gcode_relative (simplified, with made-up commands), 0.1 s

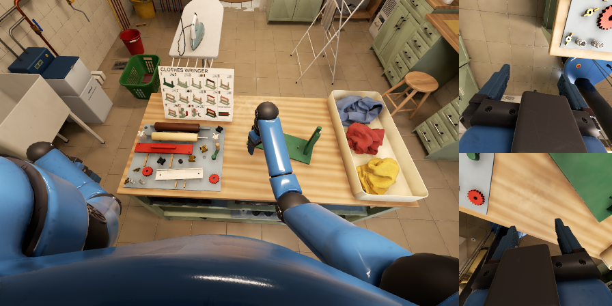R 552 -57 1037, 0 0 -100, 65 -76 0, 72. L 321 666 984, 0 0 -100, 0 -100 0, 94. Base. Head 8 60. Camera 95 3 1754, 49 7 -87, 14 -99 0

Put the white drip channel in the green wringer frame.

T1 G91 G1 X0.0 Y-0.3 Z0.0
M100 (base) 4.3 11.6 2.3
